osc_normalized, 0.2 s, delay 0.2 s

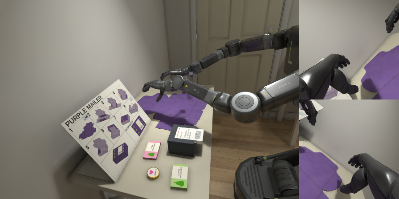R 742 -137 922, 60 9 -80, 79 10 60, 75, tips 15 2 125, 21 92 126, 4 92 125, -12 93 122, -27 90 109. L 761 119 956, 58 -9 -81, -76 31 -57, 74, tips 15 -2 125, 21 -92 126, 4 -92 125, -12 -92 122, -28 -94 108. Base. Camera 409 942 1382, 37 -81 -45, -93 -34 -14

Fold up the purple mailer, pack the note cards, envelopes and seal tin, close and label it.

[0.009, -0.005, -0.014, -0.003, -0.005, 0.004, -0.56, 0.000, 0.000, 0.000, 0.000, 0.000, 0.000, 0.000, 0.000, 0.000, 0.000, 0.000, 0.000, 0.000, 0.000, 0.000, 0.102, -0.012, -0.136, 0.000, 0.000, 0.000, -0.56, 0.000, 0.000, 0.000, 0.000, 0.000, 0.000, 0.000, 0.000, 0.000, 0.000, 0.000, 0.000, 0.000, 0.000, 0.000, 0.000, 0.000, 0.000]
